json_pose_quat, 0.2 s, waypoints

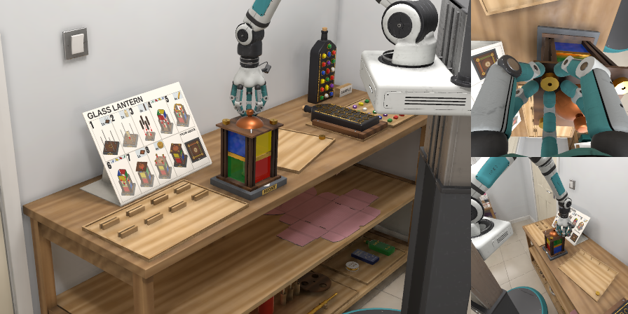R 481 -297 226, 0 0 -100, 0 100 0, 31, tips 0 -24 146, 22 -7 146, 14 19 147, -14 19 146, -23 -7 147. Base. Camera 449 1872 988, 3 -92 -39, -100 -4 1
{"arm": {"position": [0.481, -0.297, 0.226], "rotation": [0.002, 0.001, -1.000, 0.000], "gripper": 0.031, "thumb": [0.000, -0.024, 0.146], "index": [0.022, -0.007, 0.146], "middle": [0.014, 0.019, 0.147], "ring": [-0.014, 0.019, 0.146], "little": [-0.023, -0.007, 0.147]}, "base": [0.000, 0.000, 0.000]}

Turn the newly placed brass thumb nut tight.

{"arm": {"rotation": [0.002, 0.231, -0.973, 0.000], "gripper": 0.027, "thumb": [0.000, -0.020, 0.146], "index": [0.019, -0.006, 0.146], "middle": [0.011, 0.016, 0.147], "ring": [-0.012, 0.016, 0.146], "little": [-0.018, -0.006, 0.147]}}
